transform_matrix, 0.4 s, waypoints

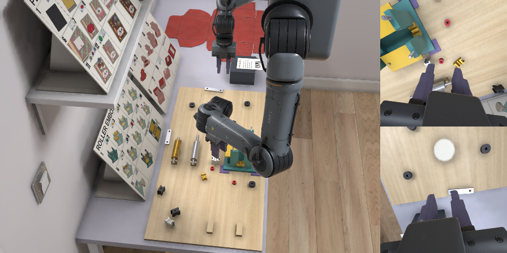R 245 -348 167, 0 14 -99, 100 0 0, 26. L 220 84 140, 0 0 -100, 58 81 0, 32. Base. Camera 108 1310 1498, 12 -70 -71, -99 -14 -3
right matrix: -0.002 1.000 0.000 0.245 0.990 0.002 0.141 -0.348 0.141 0.001 -0.990 0.167; gripper: 0.026
left matrix: -0.812 0.584 0.004 0.220 0.584 0.812 0.001 0.084 -0.002 0.003 -1.000 0.140; gripper: 0.032
base: 0.000 0.000 0.000

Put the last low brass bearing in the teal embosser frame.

right matrix: -0.001 1.000 0.000 0.245 0.990 0.001 0.141 -0.347 0.141 0.000 -0.990 0.167
left matrix: -0.431 0.902 0.005 0.273 0.902 0.431 0.005 0.111 0.003 0.006 -1.000 0.060
